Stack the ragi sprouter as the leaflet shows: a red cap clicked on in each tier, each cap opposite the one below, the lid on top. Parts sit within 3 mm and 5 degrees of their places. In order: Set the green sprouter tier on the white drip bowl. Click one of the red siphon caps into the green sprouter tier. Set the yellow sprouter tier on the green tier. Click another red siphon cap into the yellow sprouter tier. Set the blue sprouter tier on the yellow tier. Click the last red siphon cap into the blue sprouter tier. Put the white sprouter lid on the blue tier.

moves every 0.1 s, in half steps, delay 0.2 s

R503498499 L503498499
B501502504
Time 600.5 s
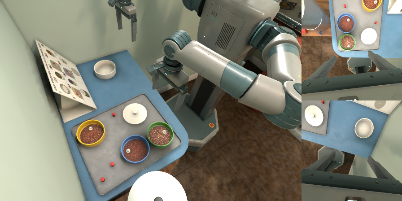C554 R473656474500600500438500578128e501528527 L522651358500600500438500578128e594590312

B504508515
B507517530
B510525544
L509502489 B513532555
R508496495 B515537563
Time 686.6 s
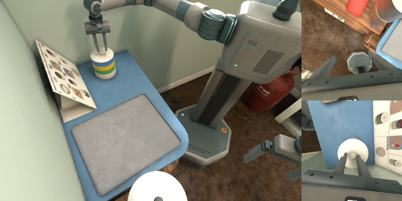C554 R436678465500600500403500477051e505617515 L605651288500600500408500539128e690590281

R622484474
R598502479
R569512485
R539512493
hold
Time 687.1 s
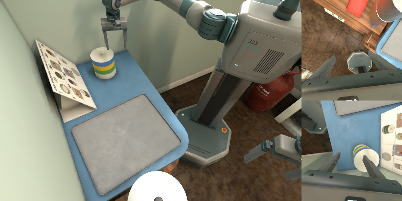C554 R460670460498600500403499477090e516613523 L606651288500600500408500539128e690590281

hold
hold
hold
hold
hold
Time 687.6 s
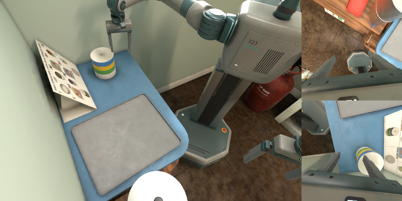C554 R464672459500600500403500477090e518613525 L605651288500600500408500539128e690590281

hold
hold
hold
hold
hold
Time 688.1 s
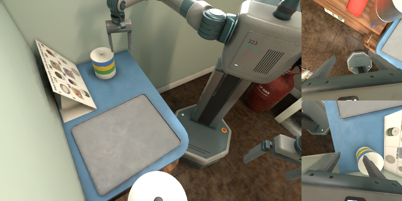C554 R464672459500600500403500477090e518613524 L605651288500600500408500539128e690590281

done
